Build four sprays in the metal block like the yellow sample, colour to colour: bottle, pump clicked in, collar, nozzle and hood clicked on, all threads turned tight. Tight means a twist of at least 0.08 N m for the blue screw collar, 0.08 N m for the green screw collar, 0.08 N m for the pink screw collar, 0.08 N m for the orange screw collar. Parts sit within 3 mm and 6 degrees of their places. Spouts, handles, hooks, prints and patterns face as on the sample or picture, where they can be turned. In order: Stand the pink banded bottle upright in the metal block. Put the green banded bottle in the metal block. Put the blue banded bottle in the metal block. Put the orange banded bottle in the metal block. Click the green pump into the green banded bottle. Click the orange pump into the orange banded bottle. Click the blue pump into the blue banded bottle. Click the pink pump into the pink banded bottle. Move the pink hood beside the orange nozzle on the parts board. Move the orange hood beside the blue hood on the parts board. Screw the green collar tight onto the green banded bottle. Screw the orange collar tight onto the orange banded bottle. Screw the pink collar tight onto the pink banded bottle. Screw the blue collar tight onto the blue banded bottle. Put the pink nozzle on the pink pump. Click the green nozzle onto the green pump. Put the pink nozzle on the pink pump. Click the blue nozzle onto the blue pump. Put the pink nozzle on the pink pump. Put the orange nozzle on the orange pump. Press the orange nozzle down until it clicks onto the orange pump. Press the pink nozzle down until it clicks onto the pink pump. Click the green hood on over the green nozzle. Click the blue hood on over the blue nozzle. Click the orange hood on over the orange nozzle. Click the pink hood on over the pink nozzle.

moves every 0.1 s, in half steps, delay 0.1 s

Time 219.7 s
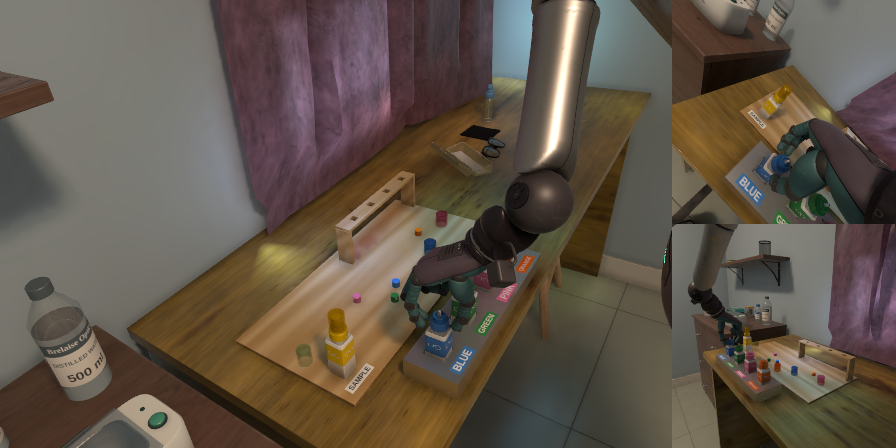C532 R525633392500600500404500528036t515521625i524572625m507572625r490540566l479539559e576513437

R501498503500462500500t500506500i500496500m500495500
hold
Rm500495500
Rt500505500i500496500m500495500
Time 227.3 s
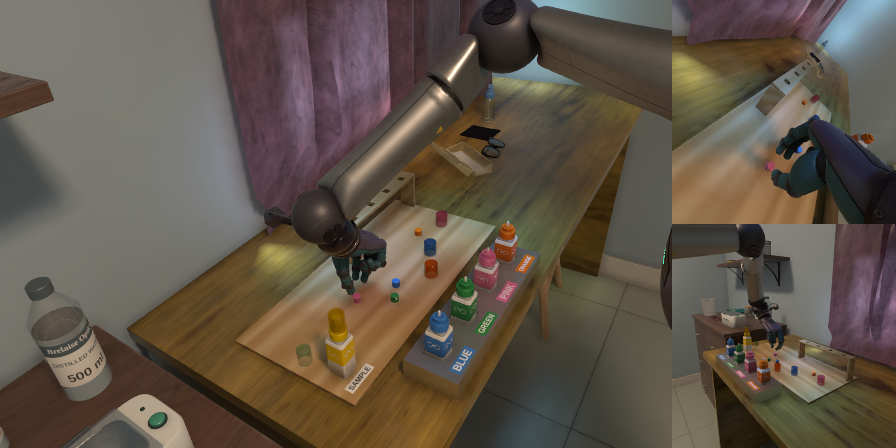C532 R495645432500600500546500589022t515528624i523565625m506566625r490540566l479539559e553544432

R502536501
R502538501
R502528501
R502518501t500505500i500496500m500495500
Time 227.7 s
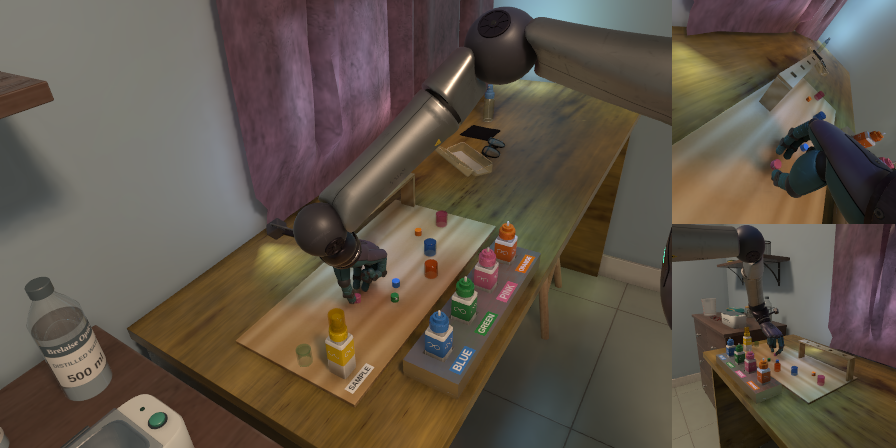C532 R495651432500600500546500589022t515528624i523565625m506566625r490540566l479539559e552547431

hold
Ri500496500m500495500
Rt500504500i500495500m500495500
Rt500504500m500495500
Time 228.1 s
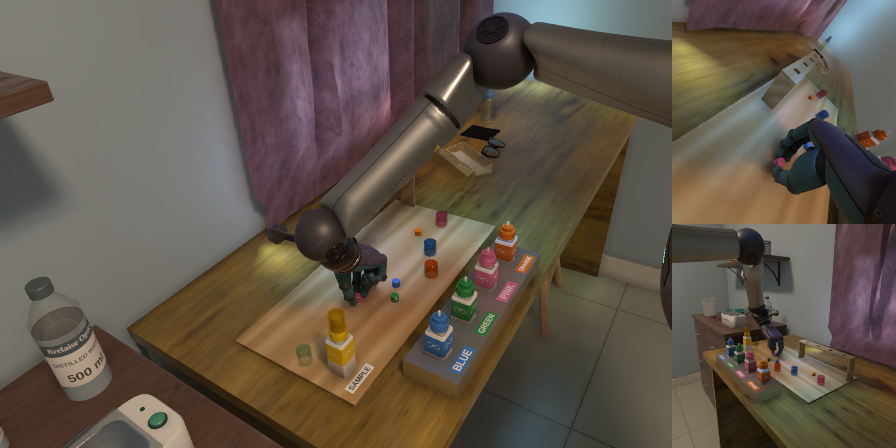C532 R495652432500600500546500589013t515533624i523561625m506561625r490540566l479539559e552549431

Rt500504500i500495500m500495500
Rt500501500i500499500m500499500
Rt501505498i500498499m500498498r500500499
Rt501510497i499497499m500496498r500500497l501500497
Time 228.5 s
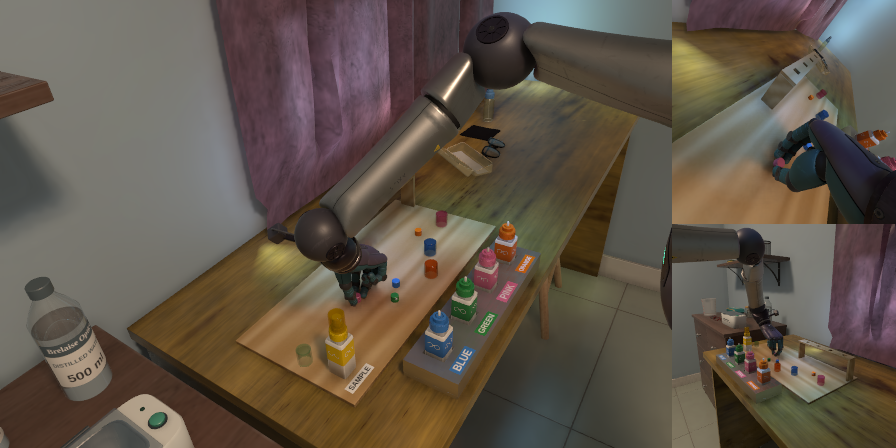C532 R495652432500600500546500589010t515534625i524558626m506558626r490540566l479539559e552549431

hold
Ri499496498r500500497
R506496500500496500500i499495498r500500497l501500497
R515490500500490500500
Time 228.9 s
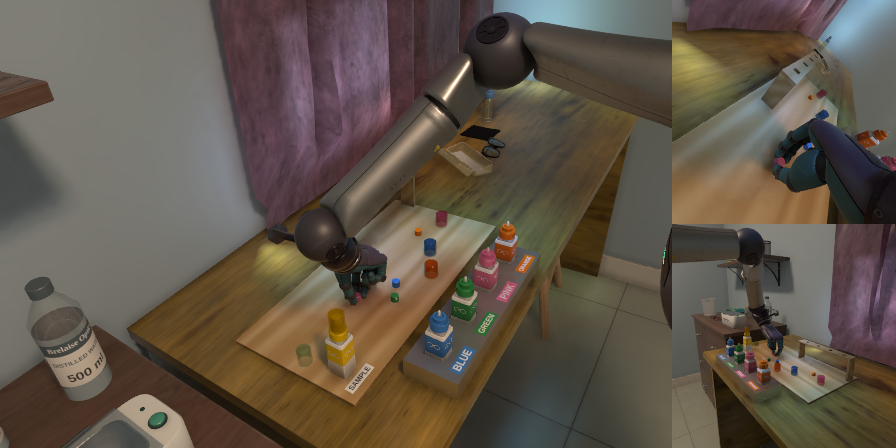C532 R495652432500600500546500589008t515535624i523558625m507558626r490540563l479539557e552549431

R535476499500470500500r500500497
R563456499500444500500r500500497l500500498
R591436497500418500500e590394555
R613422497500400500500e618374555
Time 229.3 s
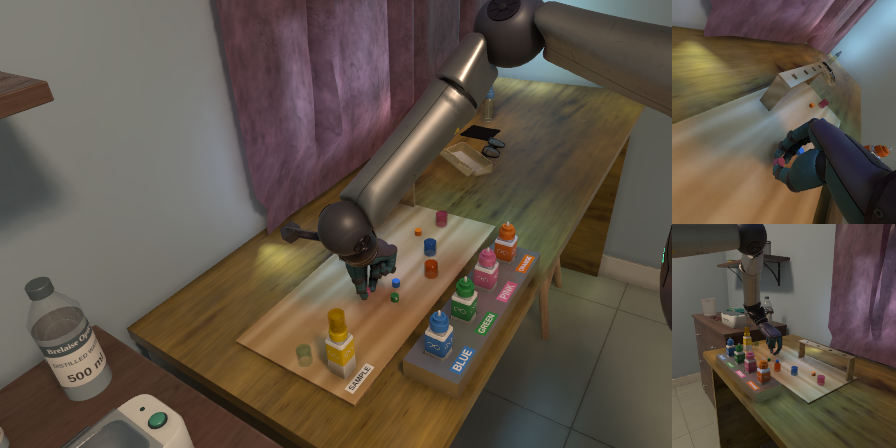C532 R501648432500600500526500597008t515535624i523558625m507558626r490540559l479539554e556542434

R624418495500392500500r500501498l500501498e641366547
R628418493500388500500e658362530
R628418491498388499500e676364512
R629416489498386499500e693368490
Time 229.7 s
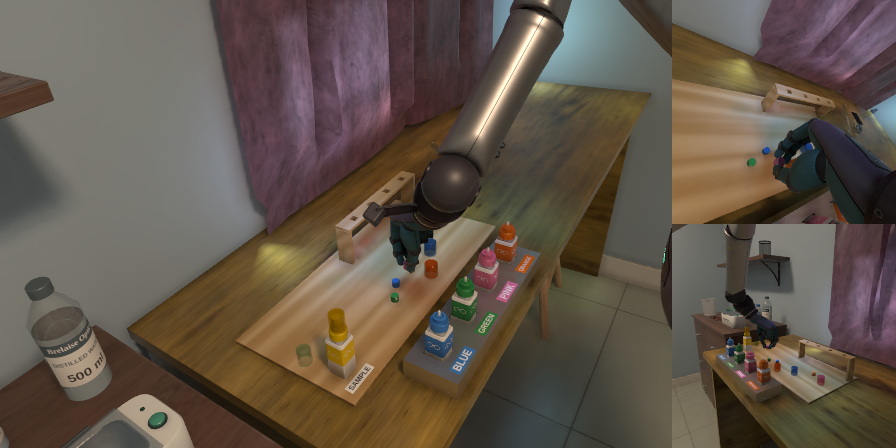C532 R521634432499600501463499593008t515535624i523558625m507558626r490540557l479540552e578520442

R629428489498388499500t500508498r499501499l500501499e702386474
R627446490500388500500e701418466
R613472491500400500500e679458472
R591496493500420500500t500508497m499495498r500502499l500501500e641496487
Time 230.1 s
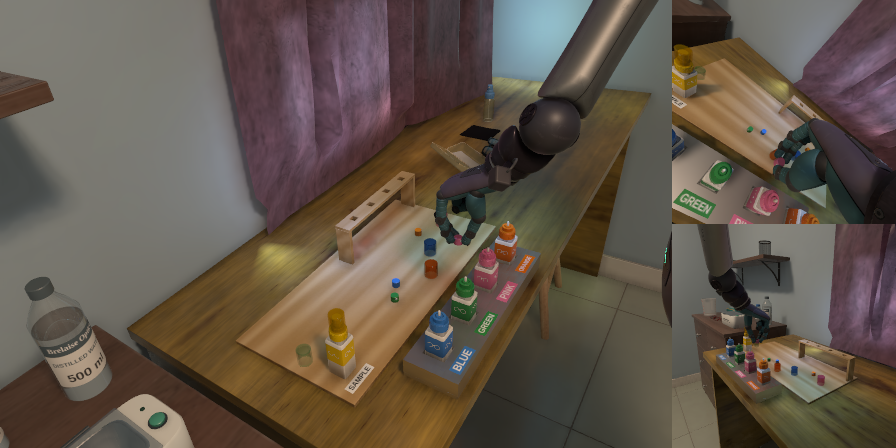C532 R542622430499600500414499551008t515535625i523558625m507558626r490541556l478541551e611500439

R560508496498446499500e593514498
R531510497498472499500
hold
R502502501500498500500
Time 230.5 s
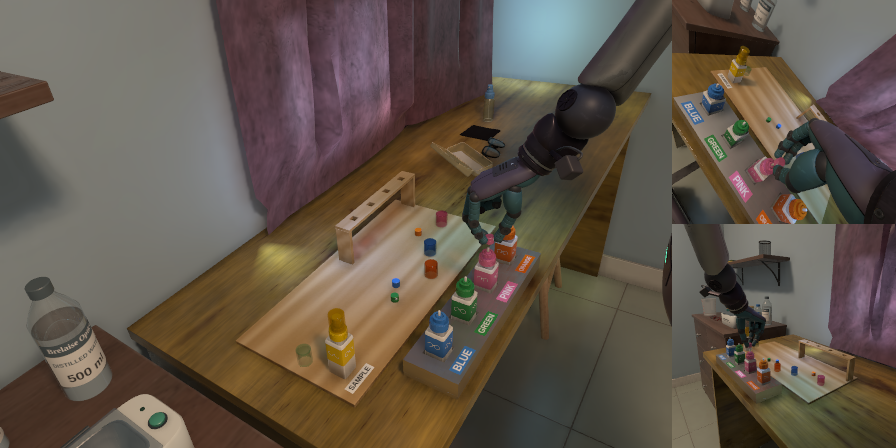C532 R553623429500600500402500522007t515535624i523558625m506557625r490543556l478542551e630500437

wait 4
R501498498
R499498497
hold
R499498497t499508498i500496499
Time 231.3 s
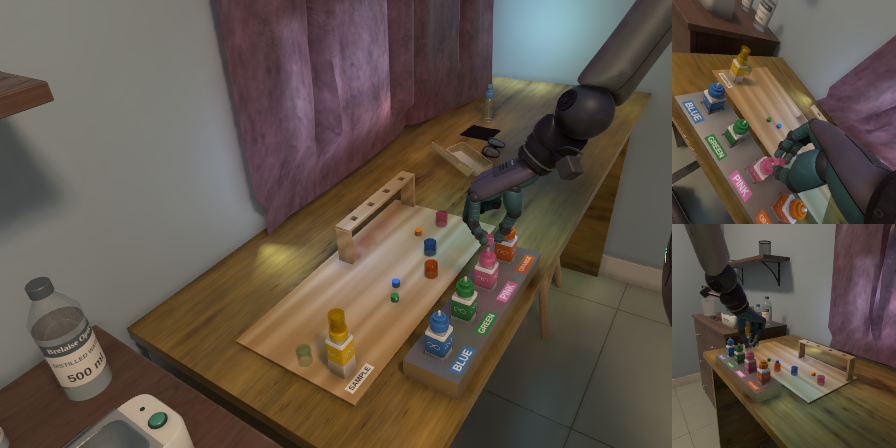C532 R552623429500600500402500522007t515535624i523558625m506557625r490543556l478542551e631500438

hold
hold
Rt500514495i499494498m500493496r500500501
R500500496500498500500t501521492i498491497m500490495
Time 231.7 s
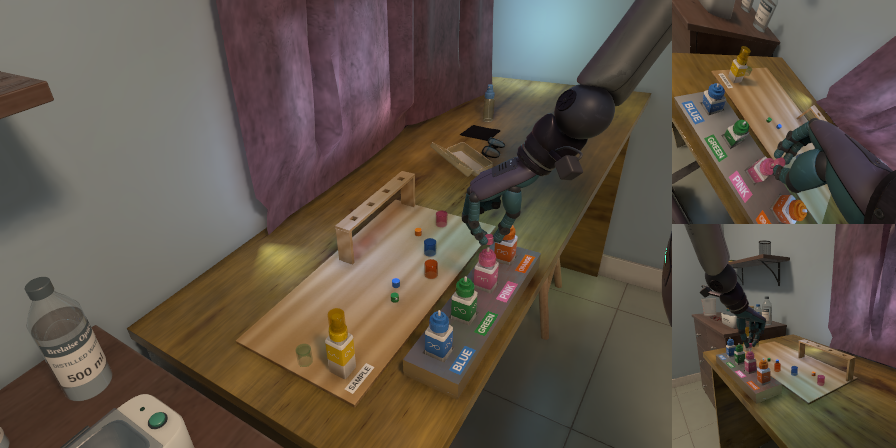C532 R552623429500600500402500522007t515535624i524557625m506557625r490543556l478542551e630500437

R500506496t501522491i498491496m500489494
R500512496t501521492i498490497
R499516497i498490496r500500499
R501518498
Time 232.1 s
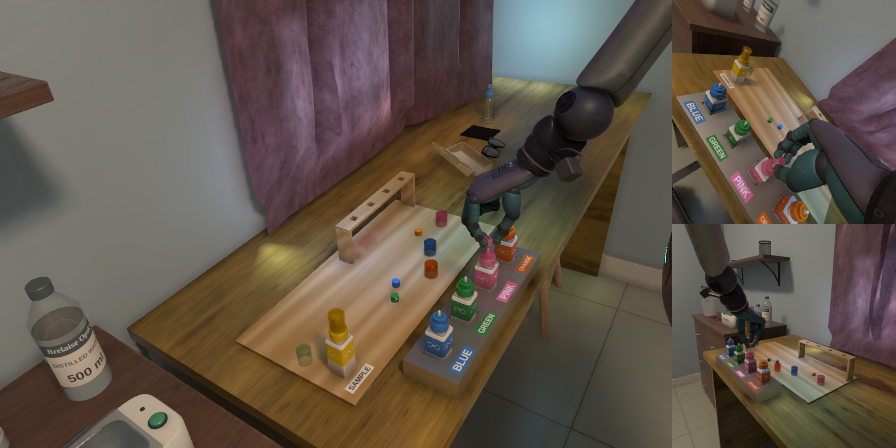C532 R552624429500600500402500521005t515537624i524557625m506557625r490543557l478542551e630501438

R501518498
R503518499
R501518498
R501518498
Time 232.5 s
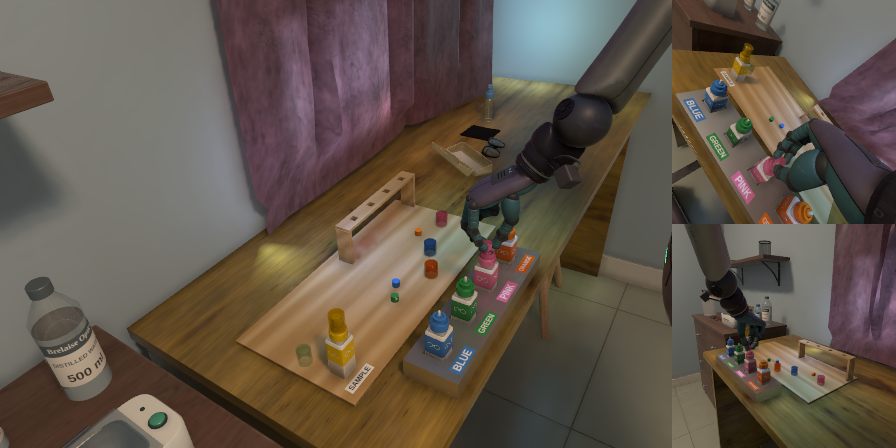C532 R552626429500600500402500521005t515537624i525556625m506557624r490543556l478542551e630504440

R501516498
hold
R501508498
R501502498t503522492i497492497m499491497
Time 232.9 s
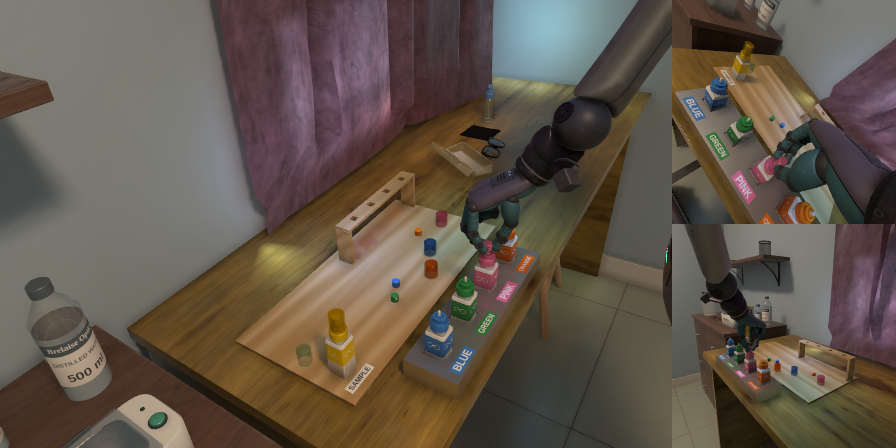C532 R552627429500600500402500521004t514536624i524555624m506556624r490543556l478542551e629505441

R501494498
R501492498
R503492499
Rt503520492i498489496m500490495
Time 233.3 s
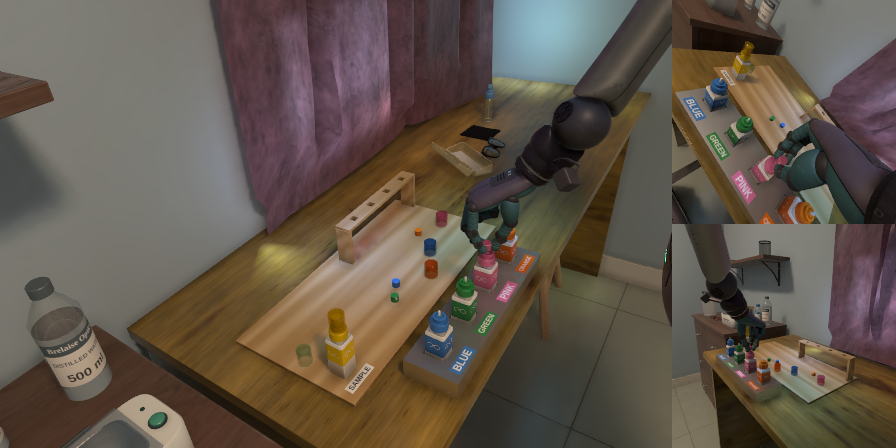C532 R552627429500600500402500521004t514538624i524557625m505557625r490543556l478542551e629504441

hold
hold
R501498498
hold
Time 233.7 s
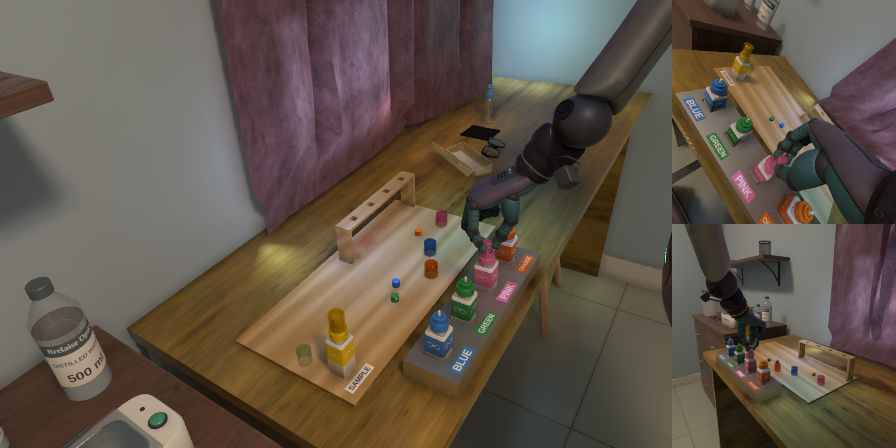C532 R552626429500600500402500521004t514538624i525557625m505556625r490543556l478542551e630504440

hold
R501502498t503518493
R501506498
R501506498t503516494i497490496m501491496
Rt502512495i498492497m500494497
Rt500504499i499497499m500498499
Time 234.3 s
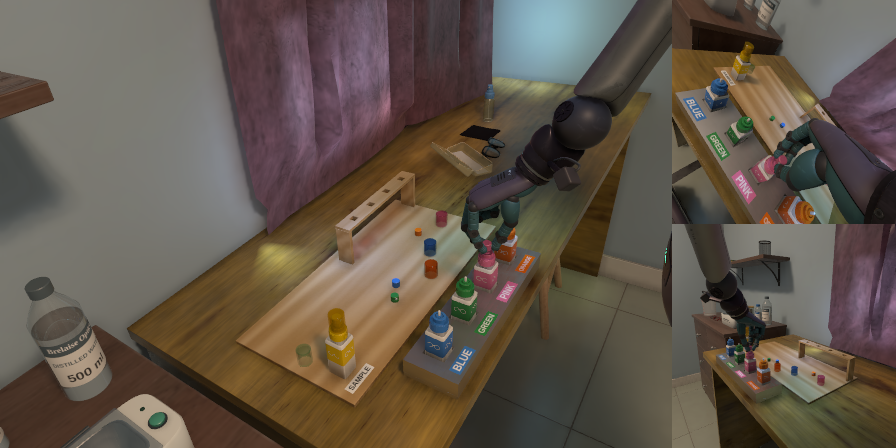C532 R552627429500600500402500521004t514538624i524557625m505556625r490543556l478542551e629504441

Rt500499500i500501500m499501500
R501496498503500497500t500498500i500504500m500503500
R499492497506500491500t500496500i500506500m500505500
R496484494509500482500t500494500i500507500m500507500r500500503l500498504
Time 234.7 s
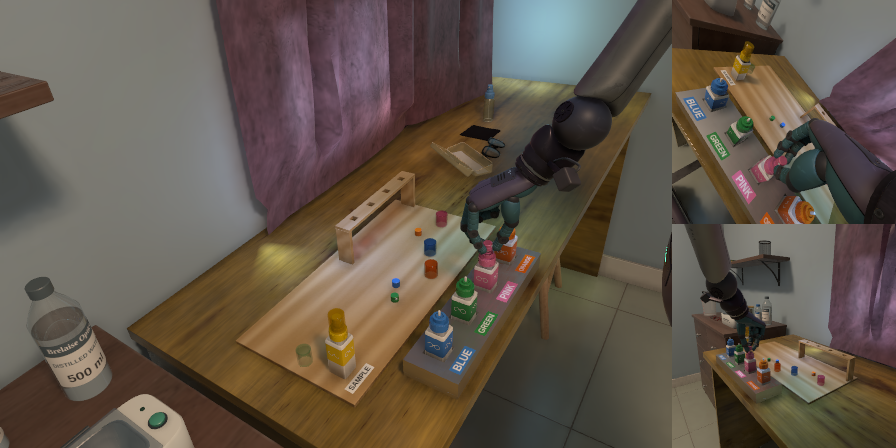C532 R552627429500600500402500521008t514535624i525558625m505558625r490543556l478542551e629504441

R493478495513500479500t501495500i499505500m501507500r500499504l500499503
R493480495511500483500i499502500m501503500r500498507l501498506
R497486497t501506500i499496500m501496500r500498508l501499506
Rt500505500m500496500
